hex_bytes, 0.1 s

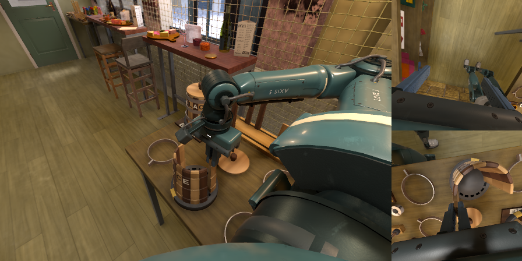R 45 370 302, 0 100 1, -73 0 69, 7. L -534 128 -114, 0 100 0, 73 0 68, 110. Base. Head -43 41. Camera 1424, 0 66 75, 100 0 0

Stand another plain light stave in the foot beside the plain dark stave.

81C7FB809800800800FFD800800800800800800000800800800800800
